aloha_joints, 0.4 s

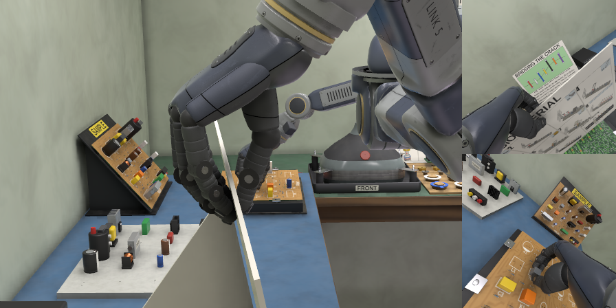R joints 86 84 -106 87 98 -35 -19, 486 -433 54, 6 1 -100, 97 24 6, 7, tips 15 36 124, 23 58 125, 7 58 125, -10 42 56, -22 42 51. L joints 104 101 -39 35 85 -110 -45, 169 716 376, -3 -10 -99, -97 -24 5, 0, tips 15 -39 123, 21 -52 125, 4 -50 124, -12 -48 122, -28 -50 109. Torso joints 541. Base. Camera 7 1209 531, 30 -93 -22, -95 -30 -3
[1.820, 1.757, -0.689, 0.617, 1.482, -1.913, -0.788, 0.00, 0.015, -0.039, 0.123, 0.021, -0.052, 0.125, 0.004, -0.050, 0.124, -0.012, -0.048, 0.122, -0.028, -0.050, 0.109, 1.502, 1.470, -1.852, 1.517, 1.702, -0.605, -0.338, 0.08, 0.015, 0.036, 0.124, 0.023, 0.058, 0.125, 0.007, 0.058, 0.125, -0.010, 0.042, 0.056, -0.022, 0.042, 0.051, 0.541, 0.000, 0.000, 0.000]

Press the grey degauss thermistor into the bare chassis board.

[1.818, 1.760, -0.689, 0.609, 1.482, -1.913, -0.792, 0.00, 0.018, -0.073, 0.105, 0.019, -0.028, 0.111, 0.005, -0.041, 0.119, -0.012, -0.044, 0.120, -0.028, -0.050, 0.109, 1.507, 1.479, -1.843, 1.527, 1.705, -0.619, -0.332, 0.00, 0.017, 0.057, 0.116, 0.022, 0.048, 0.121, 0.006, 0.049, 0.120, -0.010, 0.042, 0.056, -0.021, 0.042, 0.051, 0.541, 0.000, 0.000, 0.000]
